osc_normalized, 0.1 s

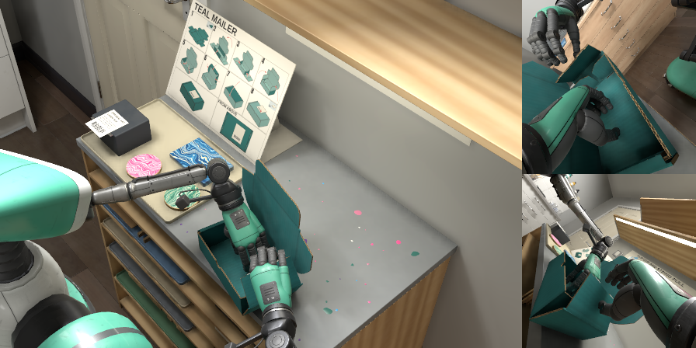R 487 -71 935, 60 53 -60, 14 67 73, 40, tips 15 21 124, 21 75 125, 4 77 125, -12 76 122, -28 78 109. L 521 50 838, 9 -3 -100, 21 98 -1, 38, tips 15 -20 125, 21 -73 125, 4 -72 125, -13 -73 121, -27 -75 109. Base. Camera -104 -717 2083, 47 53 -70, 75 -66 1

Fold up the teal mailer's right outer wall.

[0.013, 0.025, 0.012, 0.075, -0.043, -0.017, 0.20, -0.006, -0.063, 0.011, 0.000, 0.029, 0.000, 0.000, 0.013, 0.000, 0.000, 0.000, 0.000, 0.000, 0.000, 0.000, 0.000, 0.000, 0.000, 0.000, 0.000, 0.000, 0.05, 0.000, 0.000, 0.000, 0.000, 0.000, 0.000, 0.000, 0.000, 0.000, 0.000, 0.000, 0.000, 0.000, 0.000, 0.000, 0.000, 0.000, 0.000]
